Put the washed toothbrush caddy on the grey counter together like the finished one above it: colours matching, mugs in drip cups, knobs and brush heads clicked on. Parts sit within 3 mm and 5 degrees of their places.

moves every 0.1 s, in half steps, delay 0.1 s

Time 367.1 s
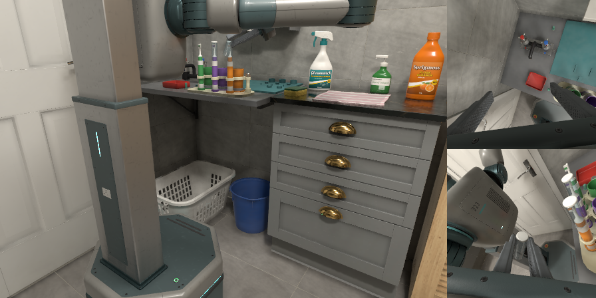C520 R511498542411545495533572562025e594476464 L449442645479595524595525484128e380389613

hold
hold
R487472521513498496500
R477446542529496491500
R466426561543492489500
R460420567546492488500
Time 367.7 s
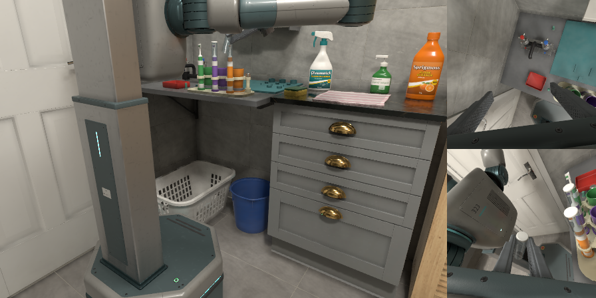C520 R509494545412547498534565568025e595475466 L449442644479595524595525484128e380389613

R455424570549492489500
R450430574549492489500
R442436583549492489500e501458585
R435440595549492489500
R427450608547492490500
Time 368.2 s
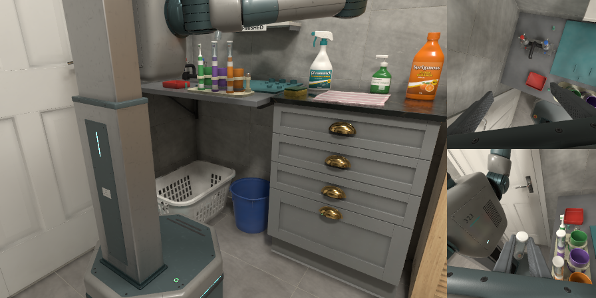C520 R500480560416553509533537587025e596469481 L449442644479595524595525484128e380389613

R424460620547494490500
R422474627541494491500
R424488628536496493500e473480632
R429510622529496493500e471490624
R438530611524498495500e470498607
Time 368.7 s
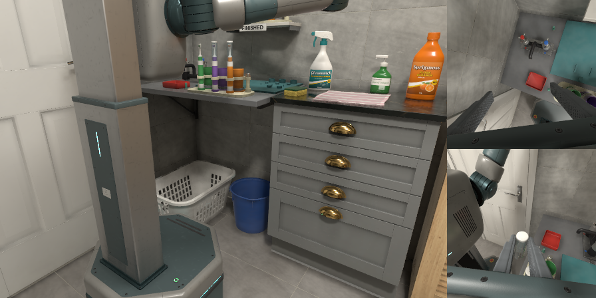C520 R486474584419554520530509595025e593462505 L449442645479595524595525484128e380389613

R452546584
R471550555
R485538527
R495522510
hold
